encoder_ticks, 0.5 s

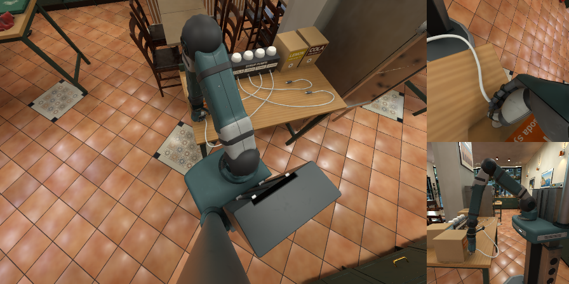R joints 3 43 122 6 -98, 468 -56 855, 17 -61 -78, 3 79 -61, 12, tips 16 32 124, 23 58 125, 6 59 125. Torso joints 716. Base. Camera -10 144 1644, 34 -20 -92, -50 -87 0
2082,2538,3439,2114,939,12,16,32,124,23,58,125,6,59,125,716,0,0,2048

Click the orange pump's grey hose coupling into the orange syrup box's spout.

2087,2537,3435,2110,876,0,17,64,110,21,41,119,5,44,118,716,0,0,2048
